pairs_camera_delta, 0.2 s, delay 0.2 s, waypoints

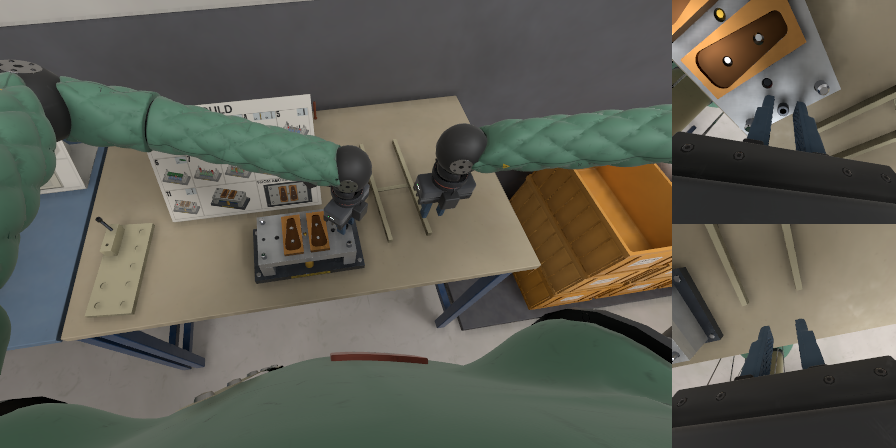R 224 -30 769, 0 49 87, 99 -13 7, 28. L 23 1 803, 0 50 87, 58 -70 41, 24. Base. Head -9 60. Camera 1654, 0 -50 -87

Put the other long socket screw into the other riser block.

R: position x=+0 y=+0 z=+0 rotation rx=-0.1 ry=+0.3 rz=+0.0 | L: position x=+0 y=-3 z=-5 rotation rx=+0.1 ry=+0.0 rz=-0.1 | base forward=+0 left=+0 turn_left=+0.0 | head pan=+0.8 tilt=-0.5
